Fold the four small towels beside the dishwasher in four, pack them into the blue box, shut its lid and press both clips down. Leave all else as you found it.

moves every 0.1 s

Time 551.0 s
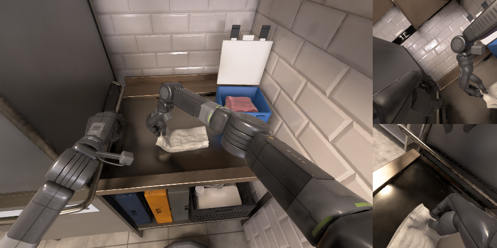C546 R472638367520598501402520495003t515535625i522553626m504553626r487547621l472549609e538578315 L445600341499579561502561421018t515470624i521436625m504437625r487436622l473434609e398618244 E494546

R503494500
hold
hold
hold
R507495499501500503500
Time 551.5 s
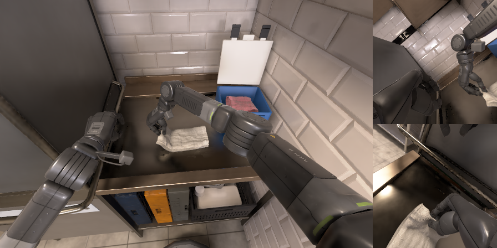C546 R473637368519598501402519495003t515535625i522553627m504553626r487547621l472549609e539577315 L445600341499579561502561421018t515470624i521436625m504437625r487436622l473434609e398618245 E494546

R514491500501500506500
R521488502501500509500m501488493
R523486501502500510500
R526487501502500511500
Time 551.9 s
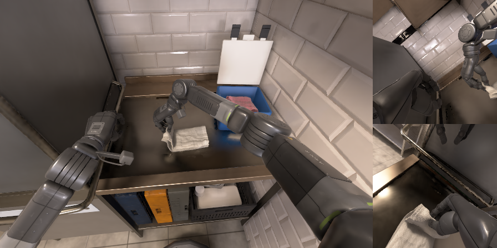C546 R479632368508600503400508495003t515536625i522554627m503553626r487547621l472549609e554580316 L445600341499579561502561421018t515470624i521436625m504437625r487436622l473434609e398618245 E494546

R526489502502499511500
R527492502502499511500
R527494502503499511500
R522497501502500509500
